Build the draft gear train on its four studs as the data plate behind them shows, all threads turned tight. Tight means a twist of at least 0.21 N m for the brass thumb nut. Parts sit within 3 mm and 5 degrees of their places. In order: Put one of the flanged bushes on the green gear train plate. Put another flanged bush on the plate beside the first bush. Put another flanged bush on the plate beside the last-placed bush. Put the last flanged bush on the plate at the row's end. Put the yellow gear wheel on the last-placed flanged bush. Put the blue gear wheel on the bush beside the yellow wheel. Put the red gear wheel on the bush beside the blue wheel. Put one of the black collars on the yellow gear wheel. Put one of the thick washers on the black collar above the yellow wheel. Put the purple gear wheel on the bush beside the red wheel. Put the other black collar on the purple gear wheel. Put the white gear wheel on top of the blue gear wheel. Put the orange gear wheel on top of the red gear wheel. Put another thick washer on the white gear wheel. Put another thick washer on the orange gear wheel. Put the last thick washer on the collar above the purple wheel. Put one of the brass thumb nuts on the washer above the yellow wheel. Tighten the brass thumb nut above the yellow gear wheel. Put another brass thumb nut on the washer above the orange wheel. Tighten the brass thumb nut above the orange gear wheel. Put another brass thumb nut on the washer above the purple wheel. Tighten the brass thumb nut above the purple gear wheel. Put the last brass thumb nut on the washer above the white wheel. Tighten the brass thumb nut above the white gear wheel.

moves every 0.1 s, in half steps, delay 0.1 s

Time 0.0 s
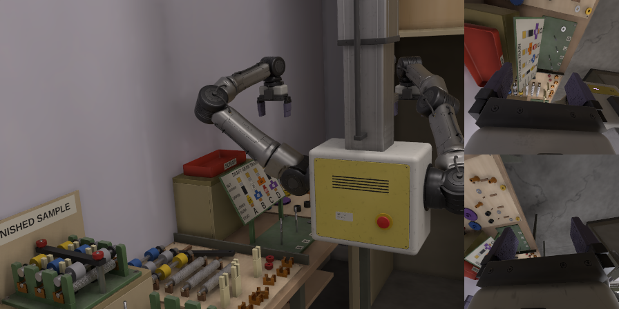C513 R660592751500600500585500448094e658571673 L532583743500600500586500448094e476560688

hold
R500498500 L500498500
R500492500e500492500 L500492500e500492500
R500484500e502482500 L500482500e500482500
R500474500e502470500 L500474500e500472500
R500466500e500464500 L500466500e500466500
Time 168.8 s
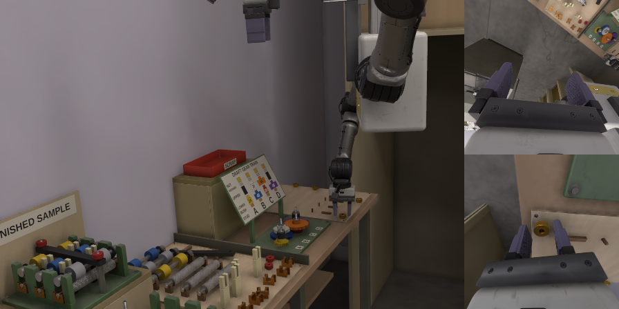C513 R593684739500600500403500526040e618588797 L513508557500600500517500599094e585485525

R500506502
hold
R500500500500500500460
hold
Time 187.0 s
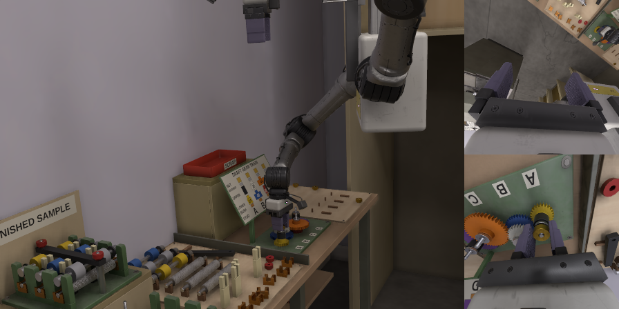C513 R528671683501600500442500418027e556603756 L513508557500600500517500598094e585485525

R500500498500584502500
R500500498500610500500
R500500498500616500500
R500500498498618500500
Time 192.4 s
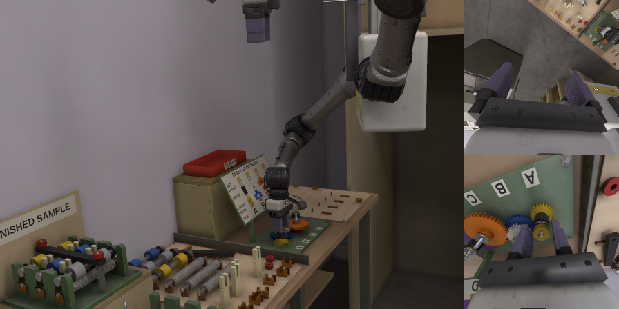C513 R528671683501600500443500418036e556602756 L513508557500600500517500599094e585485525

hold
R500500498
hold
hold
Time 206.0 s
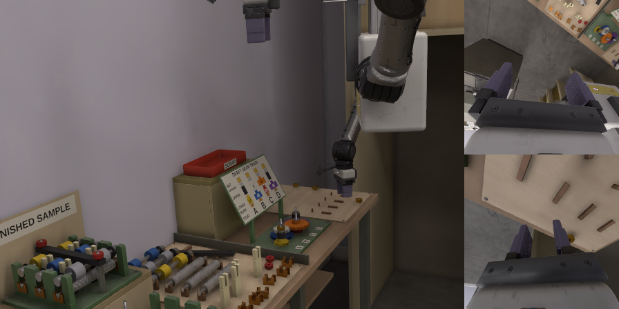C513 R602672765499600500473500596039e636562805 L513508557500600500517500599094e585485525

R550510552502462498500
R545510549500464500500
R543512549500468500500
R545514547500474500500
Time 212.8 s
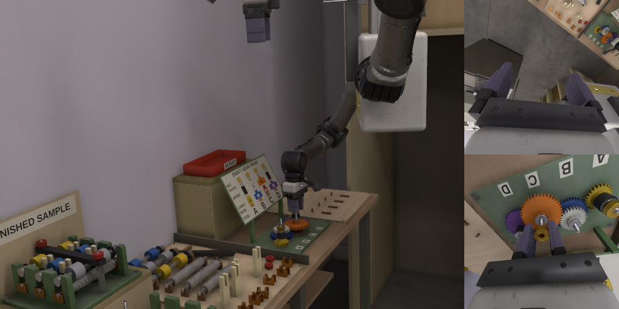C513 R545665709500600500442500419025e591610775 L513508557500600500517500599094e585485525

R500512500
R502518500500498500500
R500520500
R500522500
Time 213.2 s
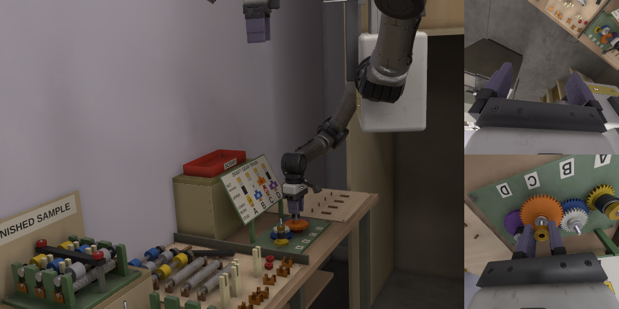C513 R545667709500600500443500418025e592610774 L513508557500600500517500599094e585485525

R500518500
hold
hold
hold
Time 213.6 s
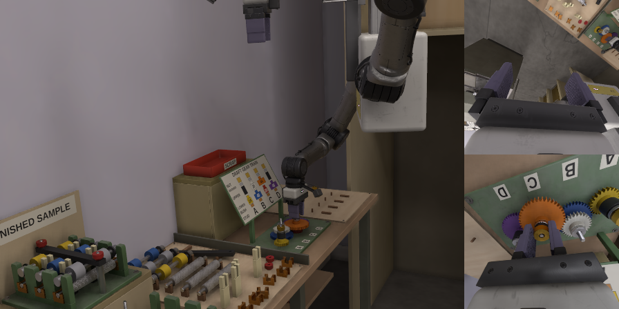C513 R545670709500600500443500418025e592611774 L513508557500600500517500599094e585485525

R498502500500546500500
R498502500500592500500
R498502500500614500500
R498502500500616500500e550538461
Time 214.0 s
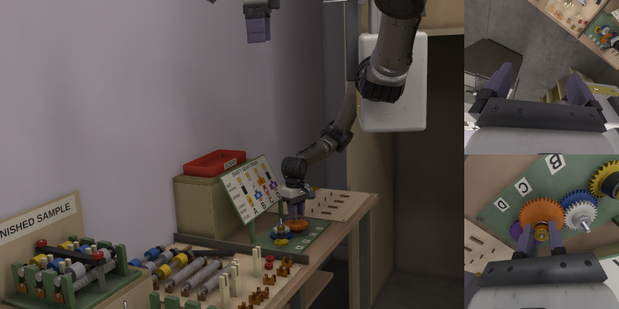C513 R545670709500600500410500456025e597615771 L513508557500600500517500599094e585485525

R498502500500618500500
R498502500500618500500
R498502500500618500500
R498502500500616500500
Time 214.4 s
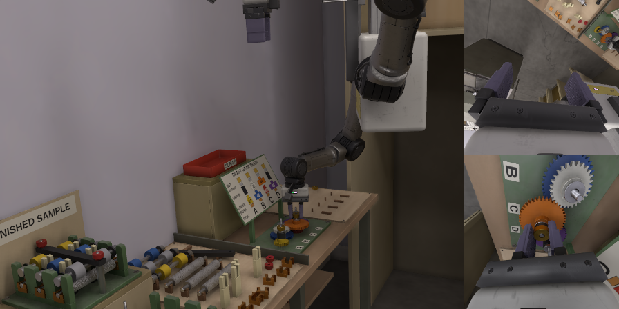C513 R545670709500600500406500535025e607622761 L513508557500600500517500599094e585485525

R500502500500616500500
R500502502500618500500
R500502502500618500500
R500502502500618500500e545530411
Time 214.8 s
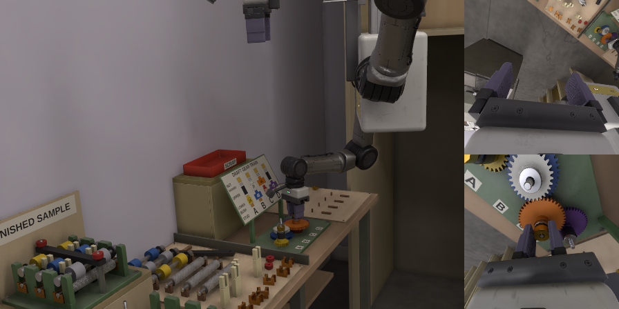C513 R544670709500600500462500593025e616628748 L513508557500600500517500599094e585485525

R500502500500616500500
R502502500500616500500
R502502500500616500500
R502502500500616500500
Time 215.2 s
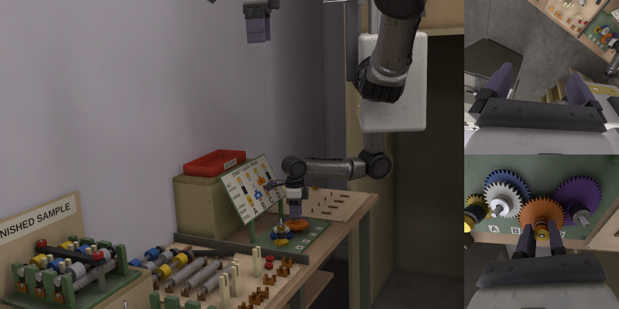C513 R544670709500600500542500591025e624633728 L513508557500600500517500598094e585485525

R502502500500616500500
R502502500500614500500
R502502500500598500500
R502502500500576500500
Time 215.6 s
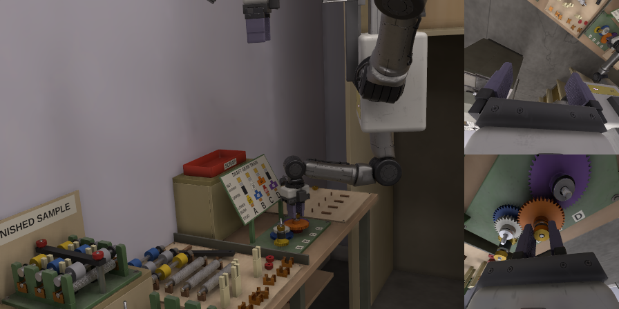C513 R545670709500600500593500536025e626633707 L513508557500600500517500599094e585485525

R502502500500544500500
R502502498500518500500
hold
hold
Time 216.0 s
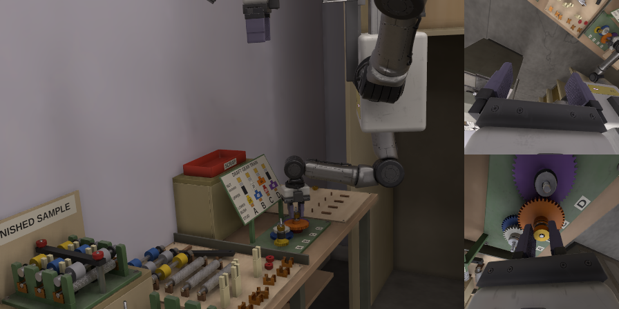C513 R545670709500600500599500517025e626632701 L513508557500600500517500598094e585485525

R502502498500500500511
hold
hold
hold
R498498500500492500500
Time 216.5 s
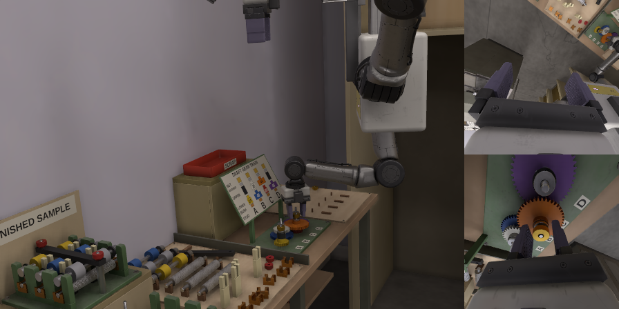C513 R545671709500600500599500517036e626632701 L513508557500600500517500599094e585485525

R498498500500454500500e501506551
R498500500500412500500
R501500504500390500500
R498500502500384500500
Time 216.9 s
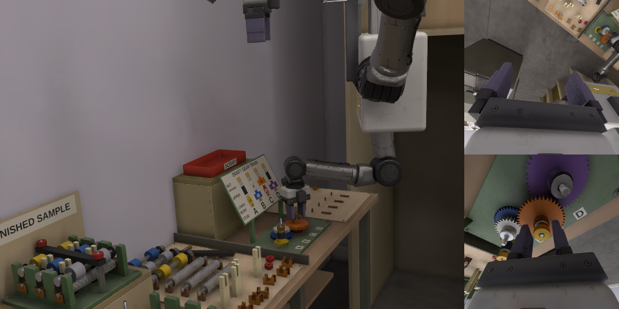C513 R545671709500600500578500562036e626633715 L513508557500600500517500599094e585485525

R500500498498384500500
R500500500500384500500
R500500500500386500500
R500500500500384500500
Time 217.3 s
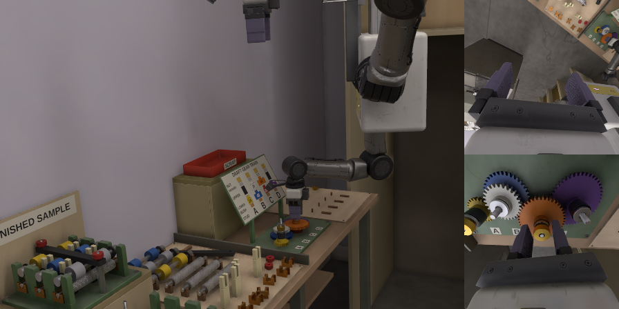C513 R545671709499600501507500600036e621632737 L513508557500600500517500599094e585485525

R500500500500386498500
R500500500500384498500
R498500500498384500500
R500500500498386500500
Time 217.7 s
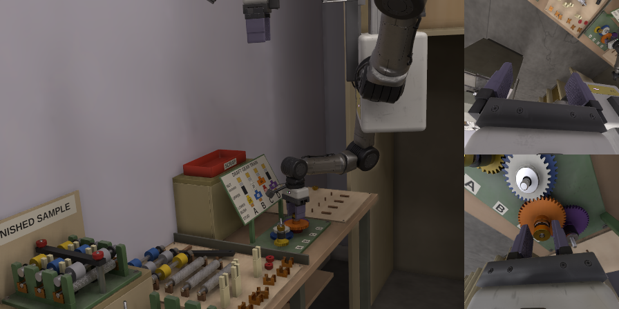C513 R545671709500600500432500573036e613626754 L513508557500600500517500599094e585485525

R500500500500386500500
R500498500500386500500
R498498500500386500500
R500500500500384500500
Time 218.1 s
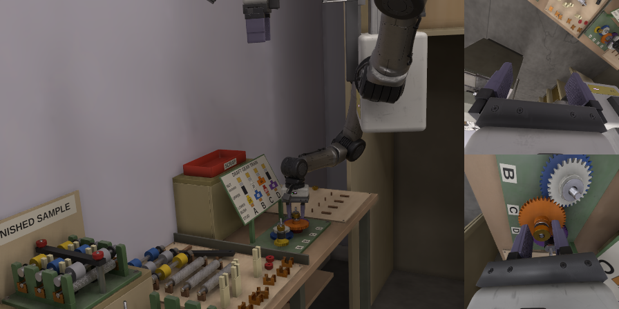C513 R545671709500600500400500501036e603619766 L513508557500600500517500599094e585485525

R500500500500384500500
R500500500500388498500
R500500500500404498500
R500500500500426500500
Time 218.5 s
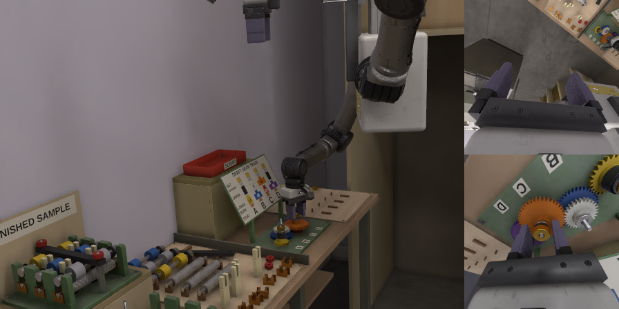C513 R545671709500600500428500431036e593612773 L513508557500600500517500599094e585485525

R500500500498456500500
hold
R500500500500498500500
R500500498500500500464
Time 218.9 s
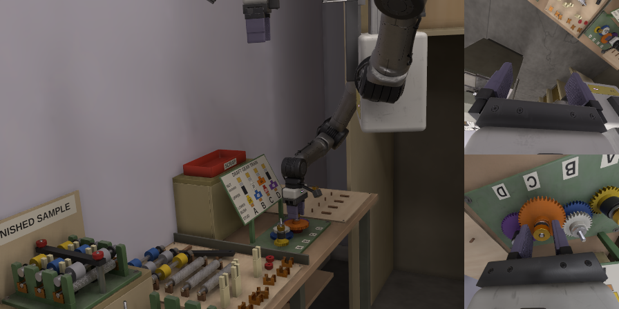C513 R545671709500600500443500418036e591610774 L513508557500600500517500599094e585485525

hold
R500500500
hold
hold
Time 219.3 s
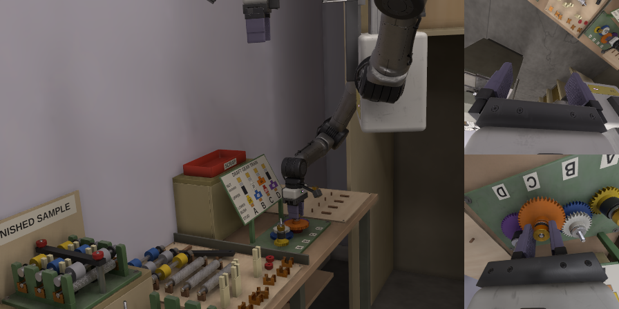C513 R545671709500600500443500418025e591610774 L513508557500600500517500599094e585485525

hold
R500500500500508500500
R500500500500546500500e522518486
R500500500500588500500
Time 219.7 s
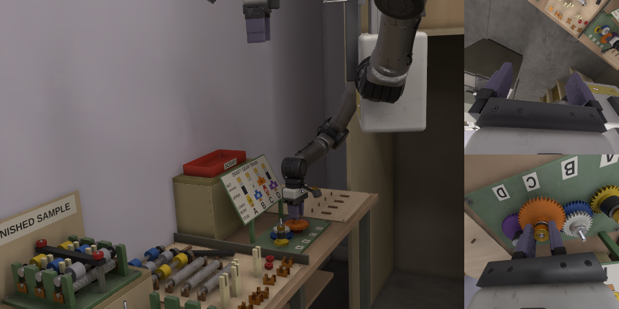C513 R545671709500600500433500426025e593612773 L513508557500600500517500599094e585485525

R500500500500610500500
R500500500500614500500
R500500500500616500500
R500500500500616500500
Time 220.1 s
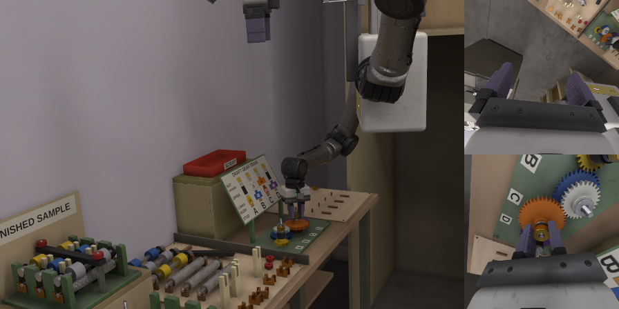C513 R545671709500600500400500496025e602618767 L513508557500600500517500599094e585485525

R500500500500616500500
R500500500500616500500e551536440
R500500500500614500500
R500500500500616500500
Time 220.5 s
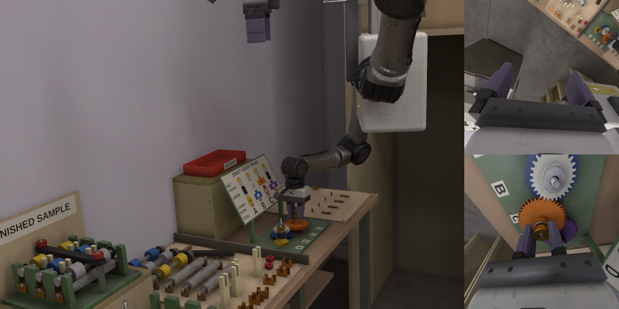C513 R545671709500600500429500570025e612625755 L513508557500600500517500599094e585485525

R500500500500616500500
R500500500500614500500
R500500500500614500500
R500500500500614500500
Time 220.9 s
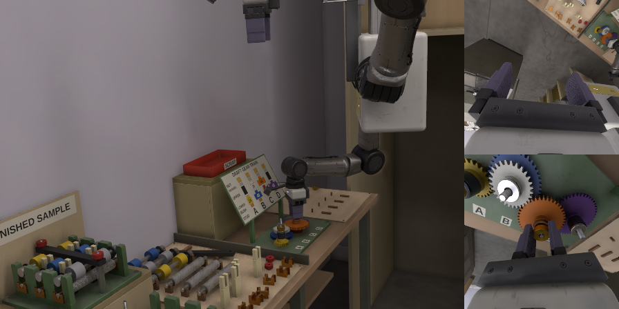C513 R545671709500600500502500600025e620631739 L513508557500600500517500599094e585485525

R500500500500616500500
R500500500500616500500
R500500500498616500500
R500500500498612500500
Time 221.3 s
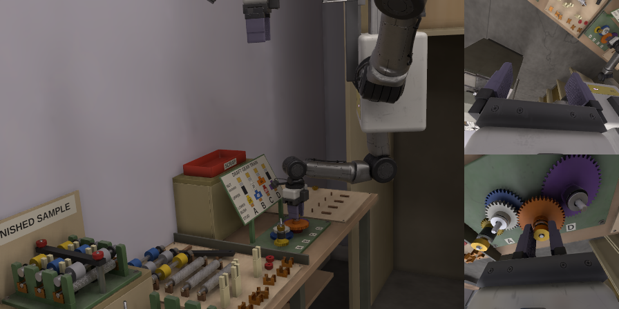C513 R545671709500600500575500566025e626633718 L513508557500600500517500599094e585485525

R500500500500596500500
R500500500500576500500
R500500500500542500500
R500500500500516500500
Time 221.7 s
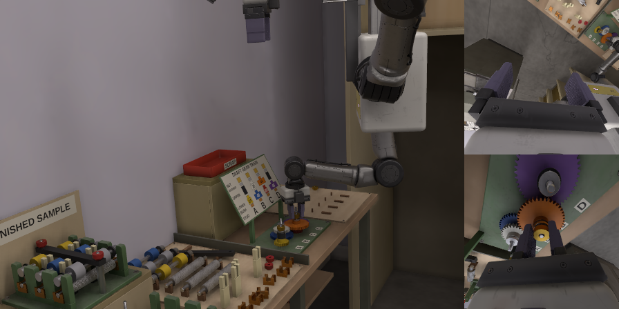C513 R545671709500600500598500518025e626632703 L513508557500600500517500598094e585485525

hold
hold
R500500500500498500511
hold
hold
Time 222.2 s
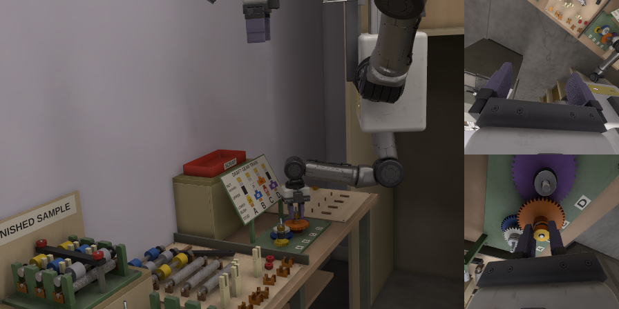C513 R545671709500600500599500517028e626632702 L513508557500600500517500598094e585485525

hold
R500498500500492500500
R500498500500456500500
R500500500500414500500
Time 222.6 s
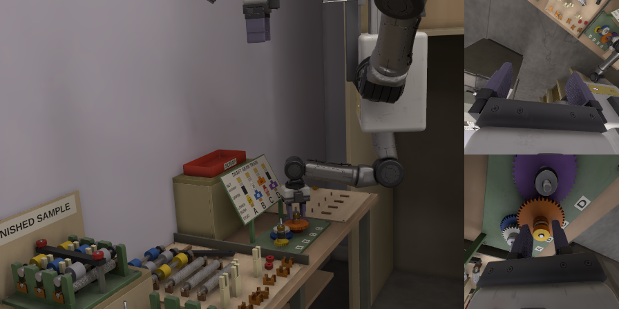C513 R545671709500600500596500529036e626633705 L513508557500600500517500599094e585485525

R498500502500390500500e495504611
R500500502500384500500
R500500500498384500500
R500500498498384500500
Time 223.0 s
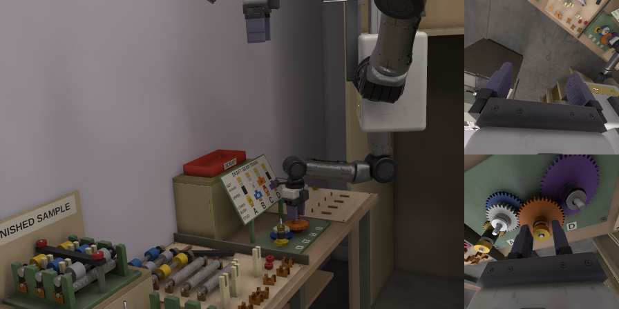C513 R545671709500600500546500589036e624633728 L513508557500600500517500599094e585485525

R500500500500386500500
R500500500500386500500
R500500500500386498500
R500500500500384498500
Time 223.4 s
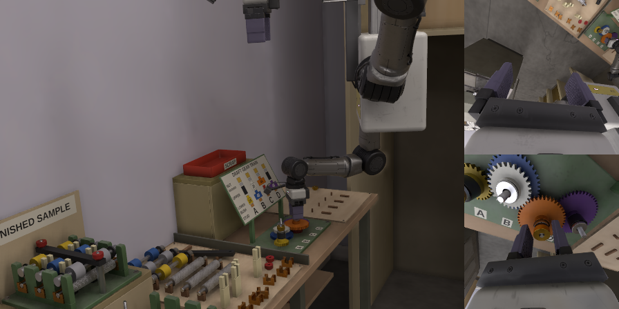C513 R545671709500600500467500594036e617629747 L513508557500600500517500599094e585485525

R500500500500384500500
R500500500498386500500
R500500500498386500500
R498498500500384500500
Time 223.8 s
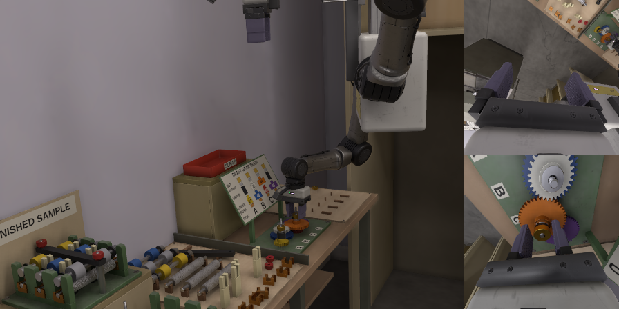C513 R545671709500600500409500541036e607622761 L513508557500600500517500599094e585485525

R500498500500384500500
R500500500500386498500
R500500500500384498500
R498500500500388500500e460470529
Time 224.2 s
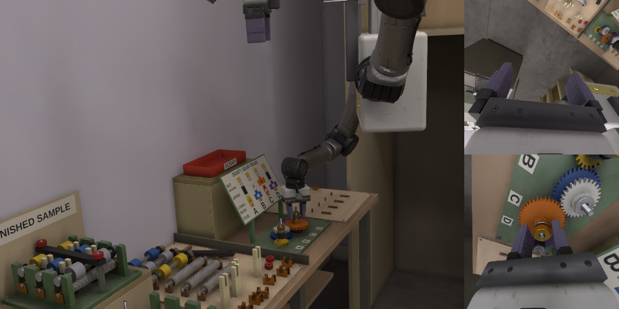C513 R545671709500600500408500461036e597615771 L513508557500600500517500598094e585485525

R500500500498404500500
R502500498498424500500
R500500500500456500500
hold
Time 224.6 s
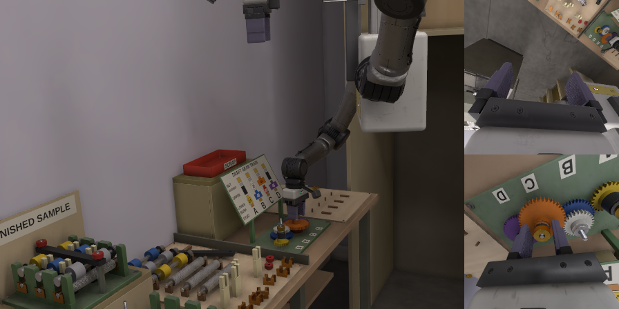C513 R545671709500600500442500419036e592610774 L513508557500600500517500599094e585485525

hold
R500500500500502500464
hold
hold
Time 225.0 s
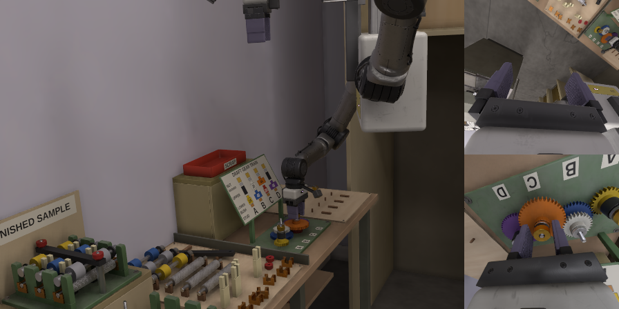C513 R545671709500600500442500418035e592610774 L513508557500600500517500599094e585485525

hold
hold
hold
R500500500500508500500
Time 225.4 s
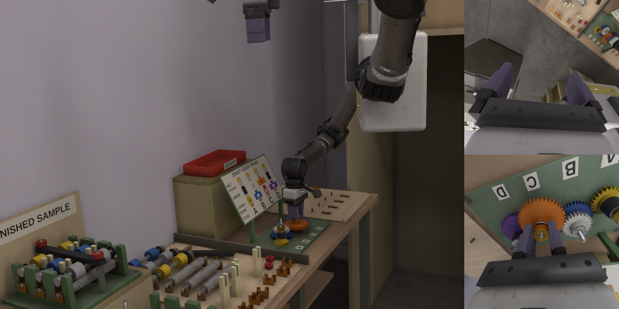C513 R545671709500600500442500418025e592610774 L513508557500600500517500599094e585485525

R500500500500544500500
R500500500500586500500
R500500500500610500500
R500500500500616500500
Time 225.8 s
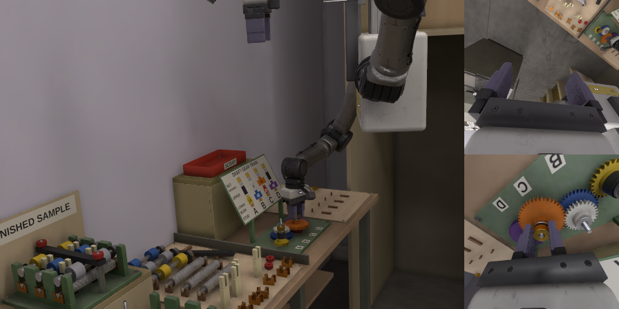C513 R545671709500600500410500456025e597615771 L513508557500600500517500599094e585485525

R500500500500616500500
R500500500500616500500e549538453
R500500498500616500500
R500500498500614500500
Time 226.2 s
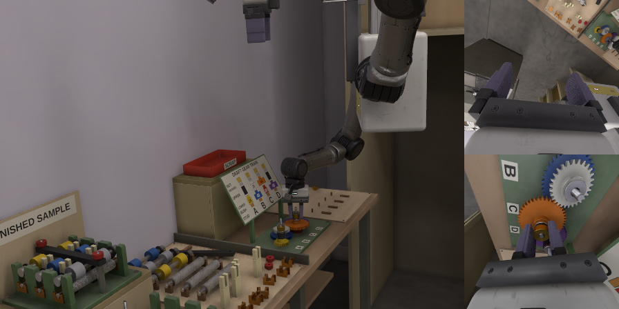C513 R545671709500600500407500536025e607622762 L513508557500600500517500599094e585485525

R500500500500616500500
R500500500500614500500
R500500500500616500500
R500500500500616500500
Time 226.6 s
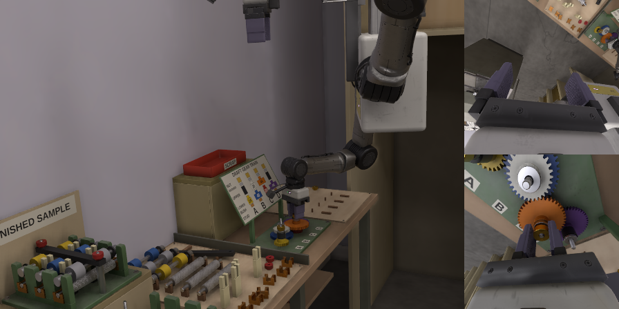C513 R545671709500600500462500593025e616628749 L513508557500600500517500599094e585485525

R500500500500616500500
R500500500500614500500
R500500500500616500500
R500500500500614500500
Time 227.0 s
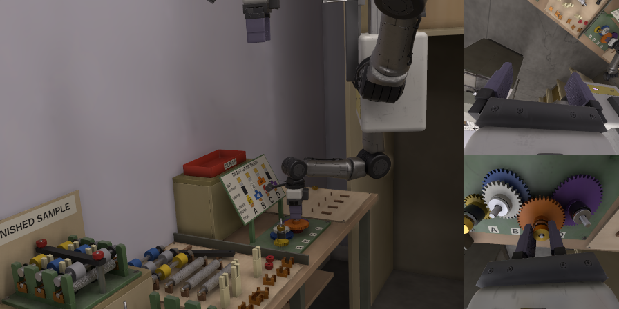C513 R545671709500600500542500591025e623633730 L513508557500600500517500599094e585485525

R500500500500614500500
R500500500500612500500
R500500500500598500500
R500500500500576500500
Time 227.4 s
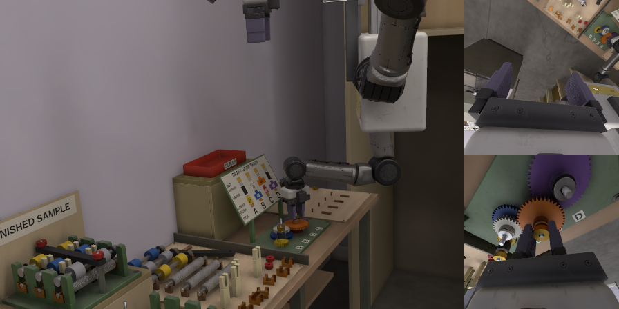C513 R545671709500600500594500535025e626633709 L513508557500600500517500599094e585485525

R500500500500542500500
R500500500500516500500
hold
hold
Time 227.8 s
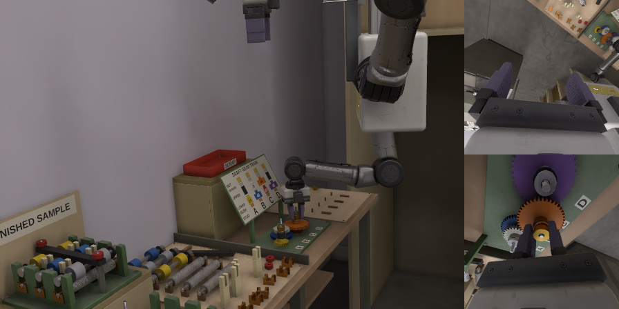C513 R545671709500600500599500516025e626632703 L513508557500600500517500598094e585485525

R500500500500498500511
hold
hold
hold
hold
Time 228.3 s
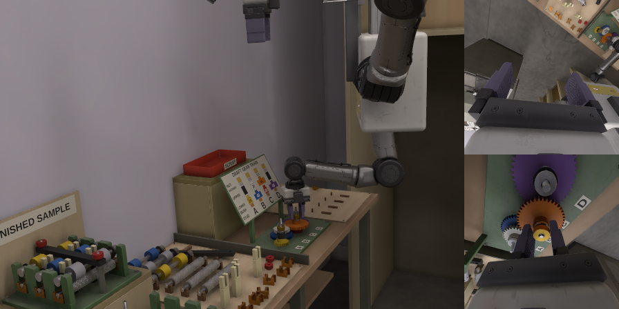C513 R545671709500600500599500517036e626632704 L513508557500600500517500599094e585485525

hold
R500498500500492500500
R500498500500456500500
R500500500500414500500
